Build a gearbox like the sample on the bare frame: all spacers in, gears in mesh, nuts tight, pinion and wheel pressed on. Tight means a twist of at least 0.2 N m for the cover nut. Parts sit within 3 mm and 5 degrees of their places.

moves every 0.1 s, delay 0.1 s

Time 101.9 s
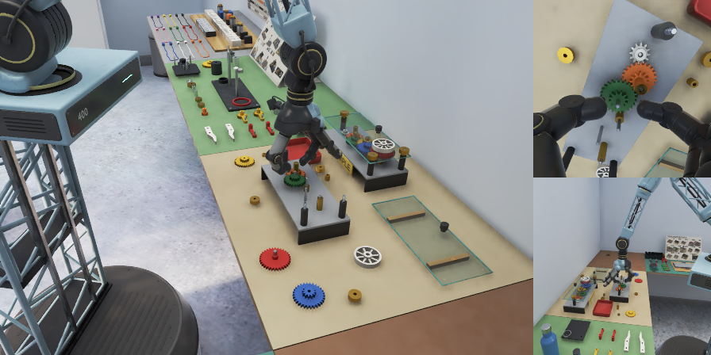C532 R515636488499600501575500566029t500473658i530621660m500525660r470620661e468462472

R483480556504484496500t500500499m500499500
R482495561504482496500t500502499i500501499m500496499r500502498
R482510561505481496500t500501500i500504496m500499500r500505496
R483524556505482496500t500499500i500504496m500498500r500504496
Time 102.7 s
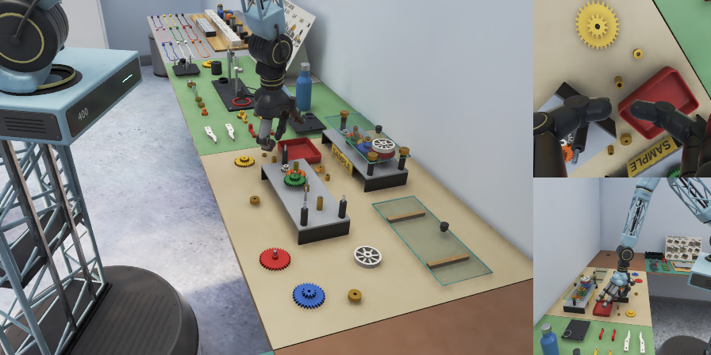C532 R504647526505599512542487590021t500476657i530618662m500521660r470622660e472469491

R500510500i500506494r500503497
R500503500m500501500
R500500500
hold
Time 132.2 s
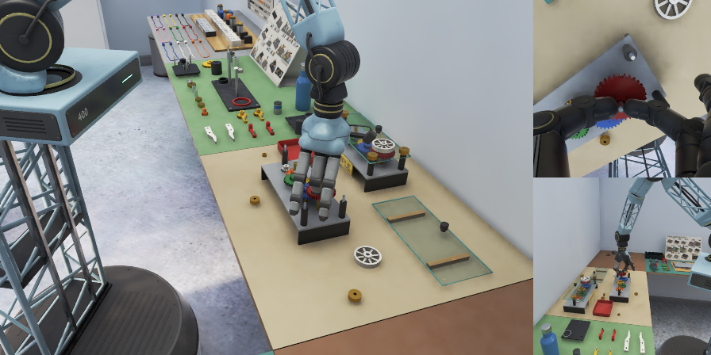C532 R529635456498600495466495406006t500483658i530595676m500512661r470602673e473474501

Rr500495502
R500502500501504500500
R500505499502508500500r500496501
R500507499501508500500r500496502
R500506499
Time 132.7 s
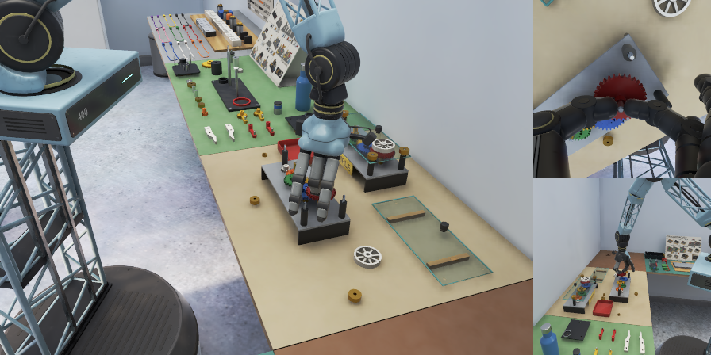C532 R529636456498600497460497408006t500483658i530595676m500512661r470597675e475475500

R500505501
R500505500
R500504500
hold
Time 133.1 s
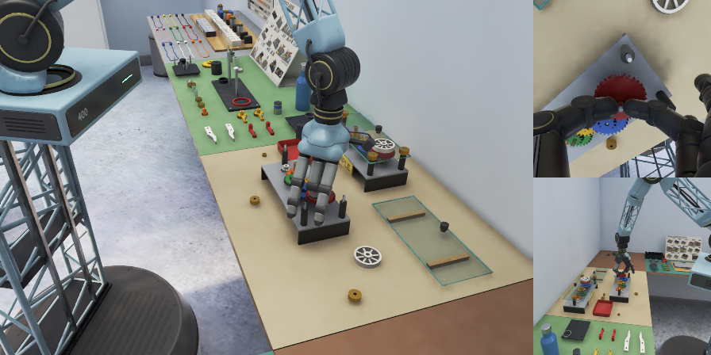C532 R529639456498600497458496409006t500483658i530595676m500512661r470594677e476477500

hold
R500499500t500506497m500491495
Rt500502499m500496498
Rt500499500m500501500
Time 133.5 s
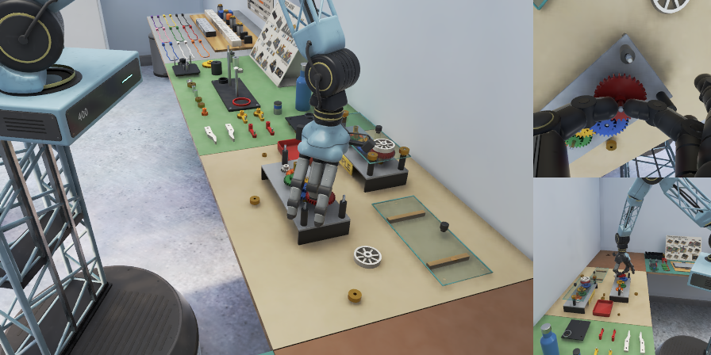C532 R529639456498600497458496409006t500483659i530595676m500512661r470594677e476476500

hold
Rt500499500
Rt500498500m500501500
Rt500497500m500503500
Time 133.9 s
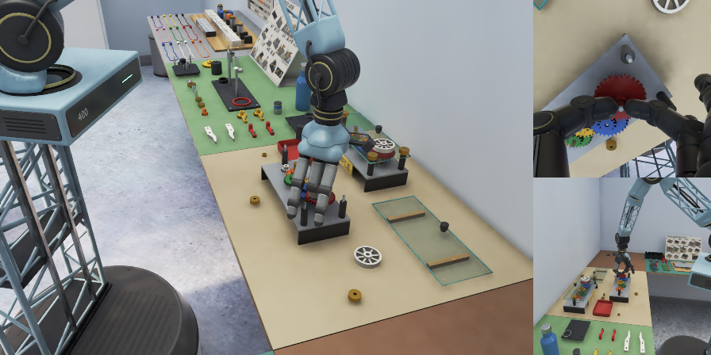C532 R529639456498600497458496409008t500482659i530595676m500513661r470594677e476476500

Rt500494500i500507497m500507500r500507497
Ri500516492m500508499r500517491
Rt500497499i500517491r500523486
Ri500516490r500519487
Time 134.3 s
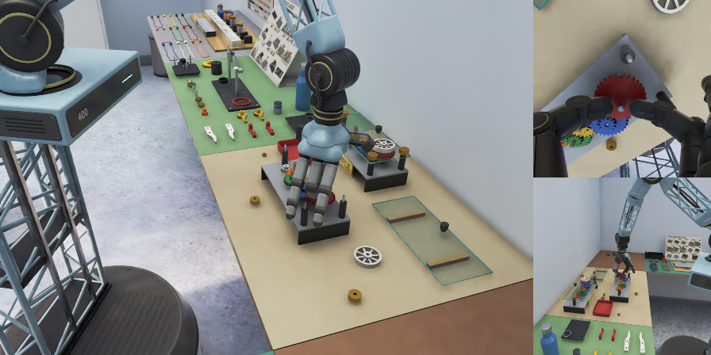C532 R529639456498600497458496409020t500477658i530608669m500520660r470609669e476476500

R500496500500499500500i500514490m500501500r500512491
R500486500500494500500i500511491r500508493
R500473501500486500500t500499500i500507494m500501500
R500457504499472499500i500504496r500503497
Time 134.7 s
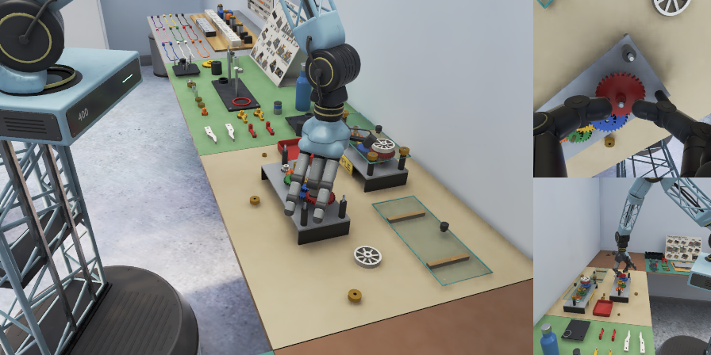C532 R529633457498600497467496406022t500477657i530622659m500521660r470622659e472472500

R501447507498459498500r500502498
R501446511499451497500
R502453513499448497500
R503461514500448497500
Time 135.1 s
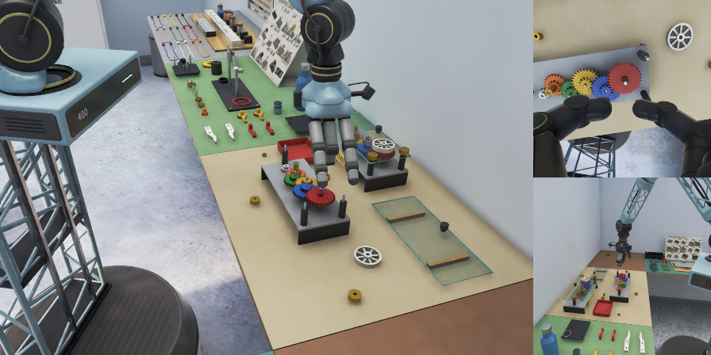C532 R529613460505600496530494405023t500476657i530624657m500522660r470624657e457456493

R503466516500448497500
R503472516501449498500
R504476517502450498500e483485473
R505480518503451498500
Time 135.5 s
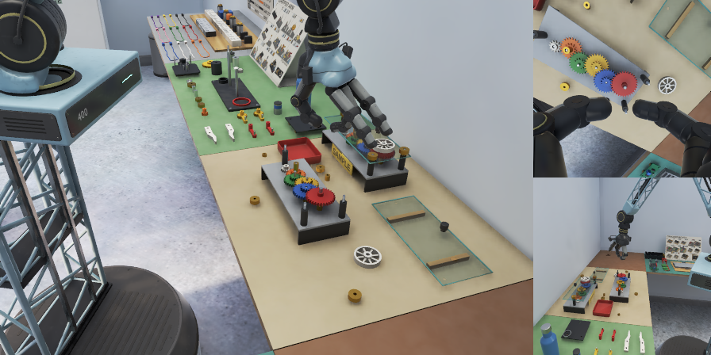C532 R531601467510599502586492449023t500476657i530624657m500522660r470624657e447447482

R505483520503452498500
R505487521503452499500
R506492524504452499500
R507496528504451500500
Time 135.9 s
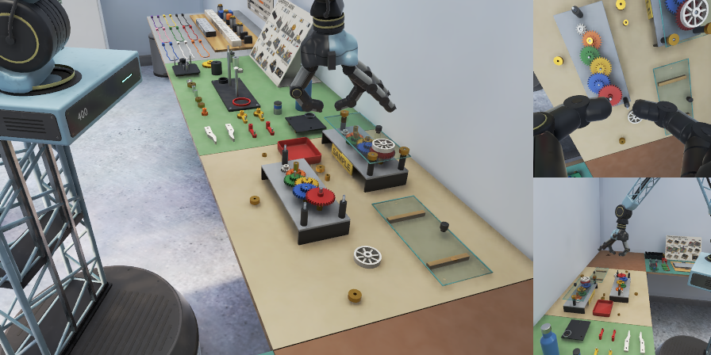C532 R533595476508599512598491516023t500476657i530624657m500522660r470624657e445445472

R508499531504450500500
R509501534504448501500
R510504536505448502500e526518493
R510518535504449503500
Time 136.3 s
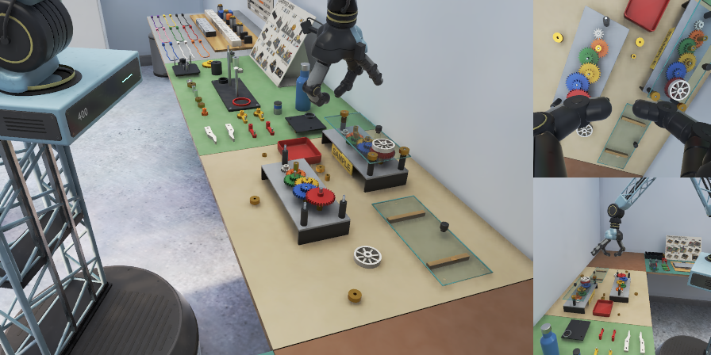C532 R536595490495598518563489577023t500476657i530624657m500522660r470624657e453450467

R509538534503452503500
R507555528502459502500
R505564521502468502500
R503568515502477501500
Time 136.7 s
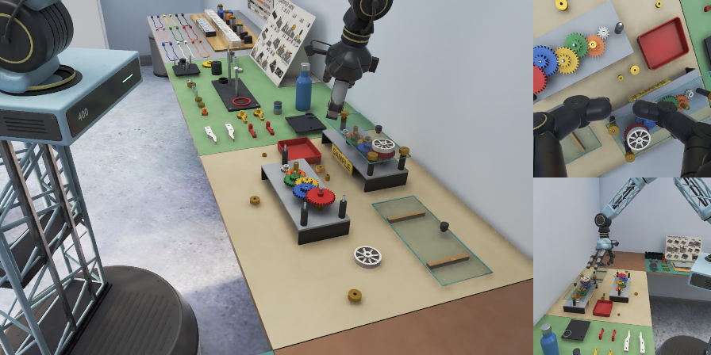C532 R538614501481597514509488599023t500476657i530624657m500522660r470624657e471466468

R503570512501483500500
R502569508500487500500
R501566506500490500500
R501555503500493499500
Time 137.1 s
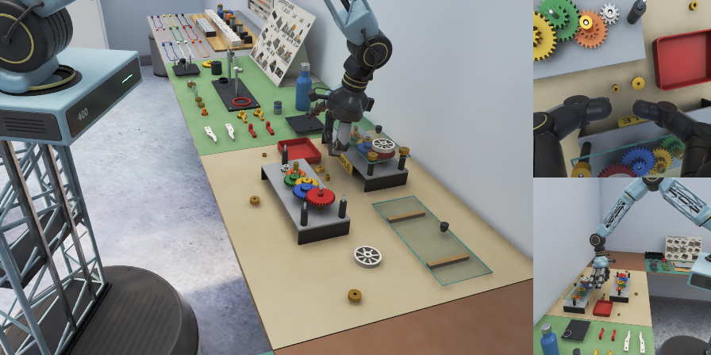C532 R539642505477597510489487598023t500476657i530624657m500522660r470624657e487486470

R500541501e516527506
R499522500500499499500e508514505
R499509500
hold
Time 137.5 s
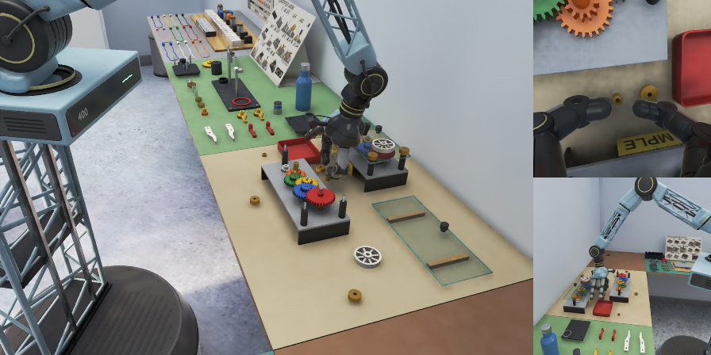C532 R539654506476597510485486598023t500476657i530624657m500522660r470624657e492494472

hold
R500500500
R500502500
R500507499
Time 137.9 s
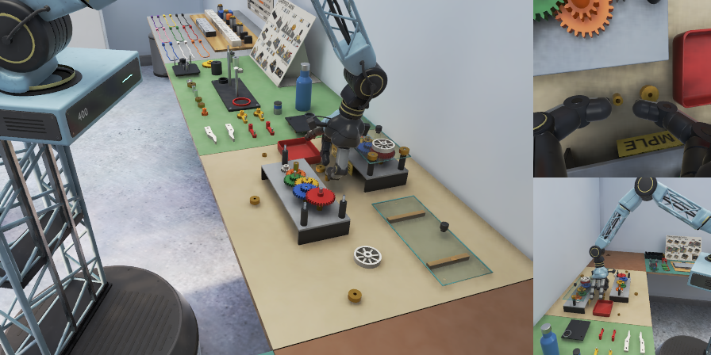C532 R539654506477597510485487598023t500476657i530624657m500522660r470624657e492494472

R500512499501500499500
R500516500
R500514500t500502501m500497500
R500510500t500505501m500495500
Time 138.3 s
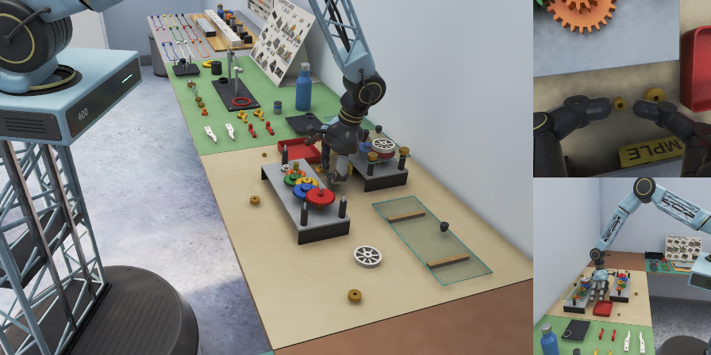C532 R539659505477597511485486598022t500476658i530624657m500522660r470624657e494498471

R500505500t500505500m500495500
R500502500t500504500m500495500
R500501500t500503500m500495500
Rt500503500m500495500
